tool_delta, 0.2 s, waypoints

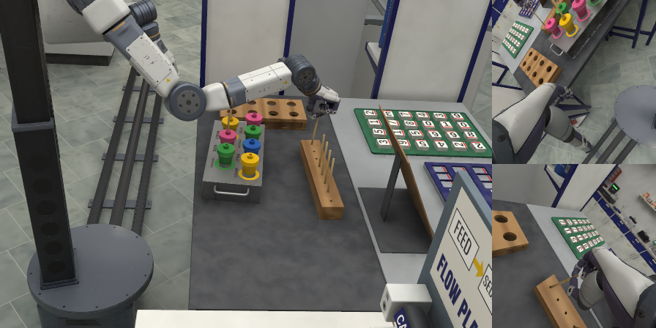R 279 811 1431, 6 100 4, 84 -7 54, 0, tips 17 38 106, 19 53 108, 7 43 70, -9 40 62, -21 39 55. L -239 823 1630, -28 96 10, -91 -29 28, 96, tips 15 12 123, 21 -106 124, 4 -106 125, -13 -107 122, -28 -104 102. Base. Camera 953, 4 57 82, 100 -7 0

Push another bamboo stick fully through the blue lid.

R500504440499499500501t502515490i503484489m500500497r499500496l500500497 L500500501501500500500 B500501500
